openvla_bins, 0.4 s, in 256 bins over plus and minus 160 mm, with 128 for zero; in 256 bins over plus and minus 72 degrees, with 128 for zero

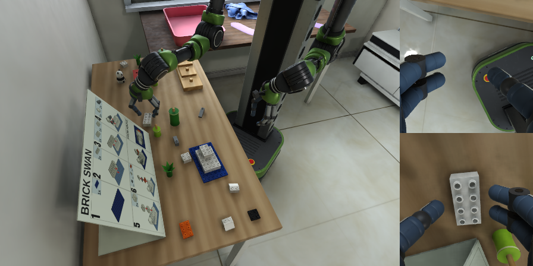R -227 -87 945, 0 65 76, 100 -2 2, 45, tips 0 -31 145, 12 30 147, -12 31 147. L 232 -62 892, -25 75 62, -37 -66 65, 42, tips 0 30 146, 12 -29 147, -12 -29 147. Base. Camera 1464, 2 -65 -76

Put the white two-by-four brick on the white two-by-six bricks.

128 136 137 128 128 128 92 128 128 128 128 128 128 128 128 128 128 128 128 128 128 128 86 128 128 128 128 128 128 128 128 128 128 128 128
